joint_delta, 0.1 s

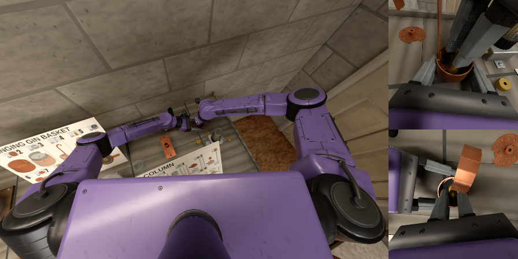R joints 79 28 66 98 -99 -63 -114, 473 -52 57, 19 12 -97, 54 -84 0, 21. L joints 47 28 91 73 -32 -32 90, 475 -41 23, 9 -88 -47, -100 -10 0, 66. Torso joints 824. Base. Head -2 66. Camera 110 -3 757, 41 -2 -91, -4 -100 0

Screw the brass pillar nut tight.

R480515499483496566275500 L500500500500500500500494 B500500500
